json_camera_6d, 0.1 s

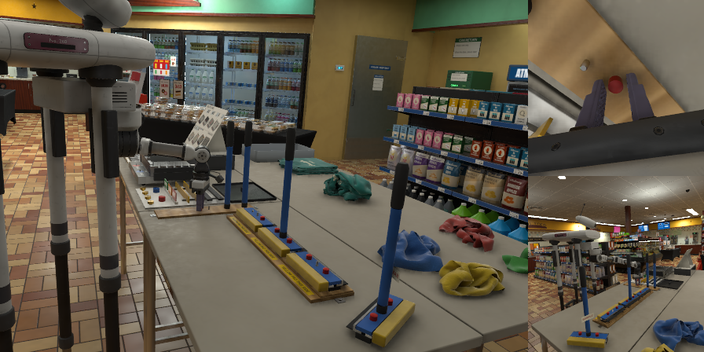R -266 129 1750, -7 97 23, -11 22 -97, 27. Base. Camera 583, 6 -97 -24
{"arm": {"position": [-0.266, 0.129, 1.750], "rotation": [0.991, 0.095, -0.092, -0.111, 0.221, -0.969], "gripper": 0.027}, "base": [0.000, 0.000, 0.000]}

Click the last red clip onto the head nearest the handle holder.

{"arm": {"position": [-0.265, 0.129, 1.750], "rotation": [0.991, 0.094, -0.091, -0.110, 0.222, -0.969], "gripper": 0.000}, "base": [0.000, 0.000, 0.000]}
